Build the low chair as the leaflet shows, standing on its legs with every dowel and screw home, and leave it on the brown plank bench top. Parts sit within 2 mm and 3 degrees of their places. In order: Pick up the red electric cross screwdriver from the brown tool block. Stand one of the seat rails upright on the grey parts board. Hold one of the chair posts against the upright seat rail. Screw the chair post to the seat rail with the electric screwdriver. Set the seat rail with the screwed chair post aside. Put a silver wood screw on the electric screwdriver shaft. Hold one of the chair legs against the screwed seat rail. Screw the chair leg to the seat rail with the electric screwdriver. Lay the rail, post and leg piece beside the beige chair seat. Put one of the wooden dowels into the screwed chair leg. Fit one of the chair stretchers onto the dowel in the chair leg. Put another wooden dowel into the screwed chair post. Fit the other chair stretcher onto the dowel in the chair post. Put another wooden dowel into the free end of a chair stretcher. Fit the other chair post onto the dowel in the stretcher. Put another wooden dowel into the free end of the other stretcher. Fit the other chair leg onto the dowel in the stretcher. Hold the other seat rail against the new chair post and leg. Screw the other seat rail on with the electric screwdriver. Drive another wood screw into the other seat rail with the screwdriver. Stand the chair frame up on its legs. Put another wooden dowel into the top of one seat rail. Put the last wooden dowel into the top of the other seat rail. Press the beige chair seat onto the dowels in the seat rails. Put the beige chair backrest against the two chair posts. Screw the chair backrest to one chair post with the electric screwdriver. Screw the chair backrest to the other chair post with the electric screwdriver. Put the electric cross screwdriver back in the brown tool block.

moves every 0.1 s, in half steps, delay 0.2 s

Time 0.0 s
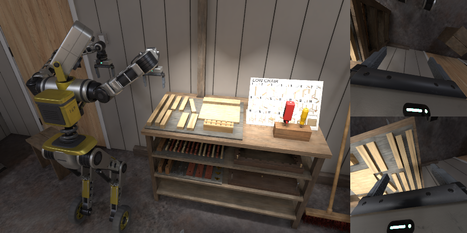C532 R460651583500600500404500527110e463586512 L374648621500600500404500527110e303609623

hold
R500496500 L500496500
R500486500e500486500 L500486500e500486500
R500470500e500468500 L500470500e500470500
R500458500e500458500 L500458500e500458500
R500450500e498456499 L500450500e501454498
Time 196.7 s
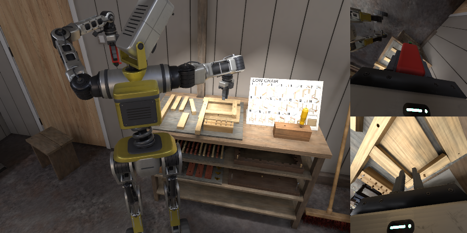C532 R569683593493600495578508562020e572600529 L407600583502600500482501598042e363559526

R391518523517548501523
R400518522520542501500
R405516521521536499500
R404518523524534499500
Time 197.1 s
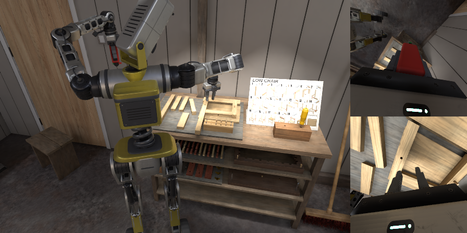C532 R545687598493599511595503530043e570599532 L407600583502600500482501598042e363559526

R400520524528532497500
R396520523529532496500e460506550
R395518525531532497500
R393516527533532498500
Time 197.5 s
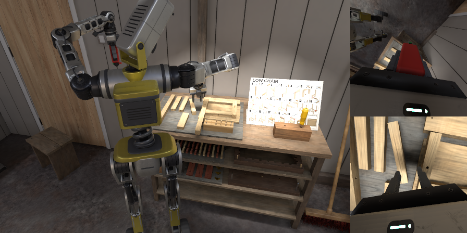C532 R523692603501595531600497507043e563601540 L407600583502600500482500598042e363560526

R395516525533532501500
R400514524530528501500
R410512522526524503500
R432508514517518501500
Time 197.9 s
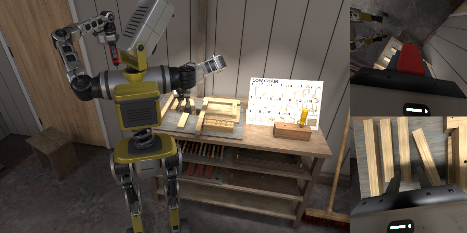C532 R500695609511585551599497483043e548609553 L407600583502600500482500598042e364560526

R455506507509510502500e455514517
R479502504
hold
hold
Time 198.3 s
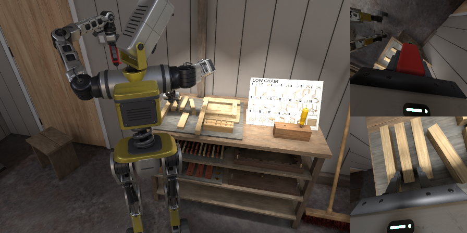C532 R489696611515581557597500474043e538613557 L407600583502600500483500598042e363559526

hold
hold
R500510500
R498522499
R498526499
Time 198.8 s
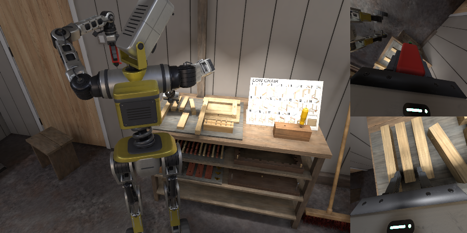C532 R489697611514581557597501475043e538614557 L407600583502600500482501598042e363559526

R500524500
R502522504
R502518510
R504518511
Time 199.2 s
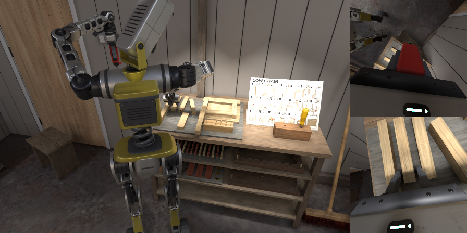C532 R489702611515581557597500475043e536617557 L407600583502600500482500598042e363559526

R501518511
R501516511
R504514511
R503510505
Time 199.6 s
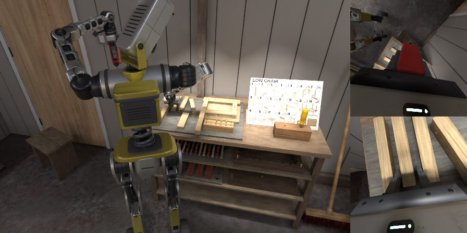C532 R490706614515581557597500475043e534619557 L407600583502600500482500598042e363559526

hold
hold
R500498500500500500460
R500498500500500500460
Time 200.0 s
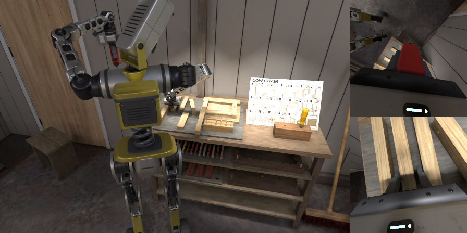C532 R490708615514581557597500475043e533620557 L407600583502600500482501598042e363559526

R500500500500500500460
R500500500500500500490
R500500500500500500490
R500500500500500500490
hold
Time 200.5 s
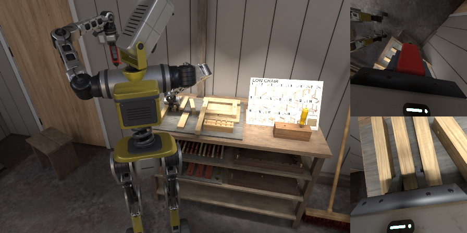C532 R490708615515581557597500475035e533620557 L407600583502600500482501598042e363559526

hold
hold
hold
R500484500
R500466500
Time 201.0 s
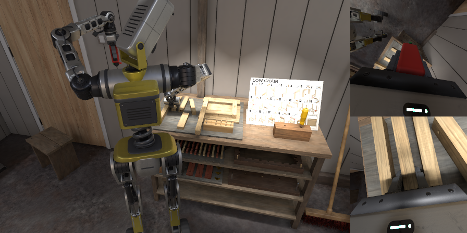C532 R490708615515581557597500475035e533620557 L407600583502600500482501598042e363559526

R502446501e515468504
R507434498498500496500e520456504
R528422491489498491500e533444498
R551416485480496486500e544438490
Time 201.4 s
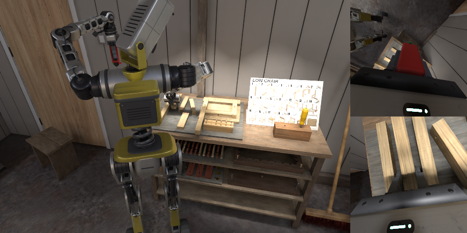C532 R490699615515581556597500475035e537613557 L407600583502600500482501598042e363559526

R572418478472492480500e551434482
R587428473463486475500e550440476
R598438471458478476500e550448471 Le502498501
R601444471455474476500
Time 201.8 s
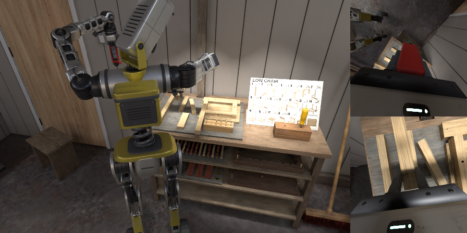C532 R503681611522587543597485481035e548600554 L407600583502600500482501598042e363559526

R605448469454470478500
R608450472451466481500
R611454472450464480500
R612456470450462480500
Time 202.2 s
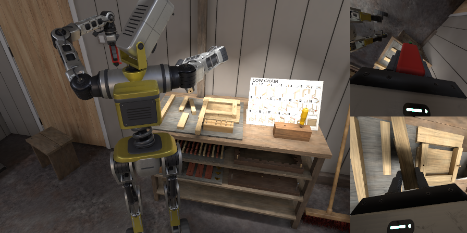C532 R525669604531593518594467511035e557592546 L407600583502600500483501598042e363559526

R614456471448462481500
R615458473445460481500
R615460473447456480500e506488492
R615460475448454481500e506488492
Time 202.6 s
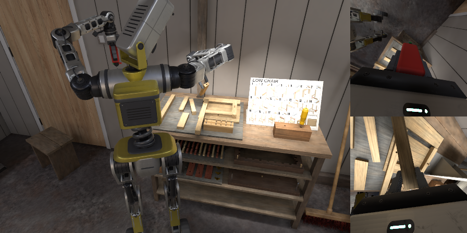C532 R550659598543590492580467550035e561589542 L407600583502600500482501598042e363559526

R620462476448452478500e508490491
R619466478451452475500
R609474480458454476500
R595484485465458477500e524514473
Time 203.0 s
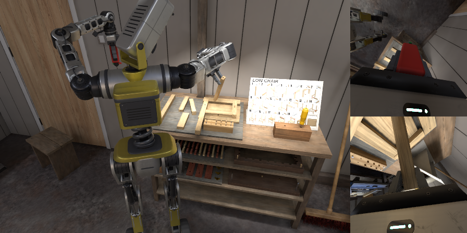C532 R575651592561575476552484584035e563587539 L407600583502600500482501598042e363559526

R564498491477470481500e519520480
R535510495487484487500e510522490
R514510499495492493500
hold
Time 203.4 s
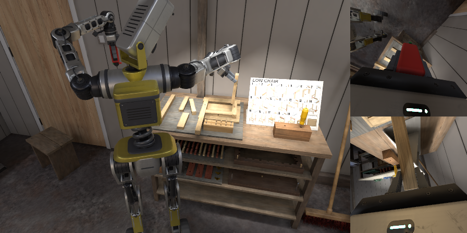C532 R593649589577560479527500596034e567591535 L407600582502600500483500598042e363559526

R500500500
hold
hold
R500504503500500503500
